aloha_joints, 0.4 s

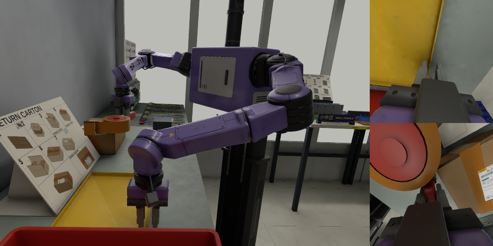R joints 116 78 53 128 -66 -92 41, 390 -301 152, 0 0 -100, 58 -82 0, 26. L joints 73 42 85 79 -75 -86 -61, 557 245 27, -1 0 -100, -82 57 1, 24. Torso joints 820. Base. Camera 815 706 438, -59 -77 -25, -80 60 5
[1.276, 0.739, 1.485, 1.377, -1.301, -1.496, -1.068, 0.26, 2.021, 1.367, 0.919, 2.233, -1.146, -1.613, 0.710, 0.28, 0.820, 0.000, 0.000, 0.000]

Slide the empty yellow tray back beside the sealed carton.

[1.259, 0.733, 1.489, 1.364, -1.319, -1.479, -1.080, 0.00, 2.023, 1.377, 0.921, 2.238, -1.150, -1.608, 0.705, 0.17, 0.821, 0.000, 0.000, 0.000]
